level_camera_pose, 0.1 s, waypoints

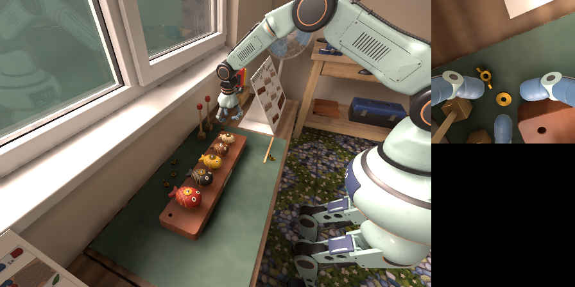R 56 506 825, 3 99 14, 24 12 -96, 37, tips 0 -28 134, 23 13 132, -22 13 132. Base. Camera 592, -1 63 78, 100 1 0
R514626456503599514524512404037t500500500i500500500m500500500 B500500500

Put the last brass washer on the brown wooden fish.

R511628455503599512525511404038t500499499i499500500m500499500
